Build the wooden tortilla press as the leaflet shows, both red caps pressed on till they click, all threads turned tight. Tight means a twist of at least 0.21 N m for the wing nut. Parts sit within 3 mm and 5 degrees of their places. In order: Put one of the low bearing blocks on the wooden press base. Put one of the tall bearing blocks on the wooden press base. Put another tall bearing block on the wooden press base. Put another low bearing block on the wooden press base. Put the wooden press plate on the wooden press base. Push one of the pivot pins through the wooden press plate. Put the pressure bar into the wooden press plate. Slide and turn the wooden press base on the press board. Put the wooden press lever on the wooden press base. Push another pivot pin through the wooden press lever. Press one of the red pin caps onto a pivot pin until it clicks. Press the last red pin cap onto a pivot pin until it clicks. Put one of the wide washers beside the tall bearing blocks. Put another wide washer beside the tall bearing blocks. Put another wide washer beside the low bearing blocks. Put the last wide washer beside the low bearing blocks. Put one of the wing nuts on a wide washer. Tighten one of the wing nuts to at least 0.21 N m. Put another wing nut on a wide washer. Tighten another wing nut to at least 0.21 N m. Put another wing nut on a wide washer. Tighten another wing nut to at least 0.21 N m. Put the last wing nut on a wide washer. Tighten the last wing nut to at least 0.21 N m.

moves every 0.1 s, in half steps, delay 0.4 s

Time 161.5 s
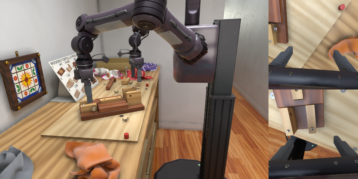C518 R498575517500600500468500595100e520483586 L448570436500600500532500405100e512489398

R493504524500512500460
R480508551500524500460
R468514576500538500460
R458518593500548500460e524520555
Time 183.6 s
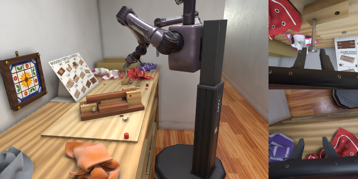C518 R548570691500600500481500402045e619488668 L475580629440564548437500422025e486486547

L501474498
L501444498e507472476
L500414496e512458463
L500396496e514456455
L502394497e514460455
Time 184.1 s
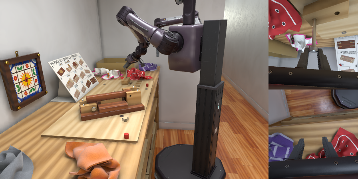C518 R548570691500600500481500402045e619488668 L475579629440564548437499422021e486486547

L502408497e514468464
L499434497e509480477
L498460499e505490487
L498480499
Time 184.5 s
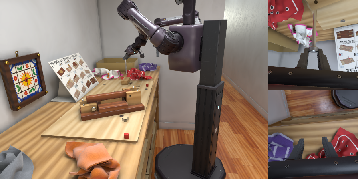C518 R548570691500600500481500402045e619488668 L475560629440564548437500422021e489478540

hold
L502498497
hold
hold
